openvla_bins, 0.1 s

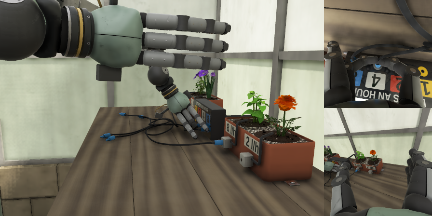R 33 -95 417, 86 -2 50, 50 21 -84, 126, tips 0 -75 145, 23 74 147, 0 74 147, -23 74 147. L 121 72 997, 57 81 12, -7 -10 99, 0, tips 0 10 128, 23 -88 141, 0 -7 130, -23 -84 143. Base. Camera 1099, 0 -98 -19

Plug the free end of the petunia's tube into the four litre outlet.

128 128 128 128 128 128 255 128 128 128 128 128 128 128 128 128 128 128 128 127 127 128 128 128 128 5 128 136 132 128 123 124 128 115 134 128 123 123 128 128 128
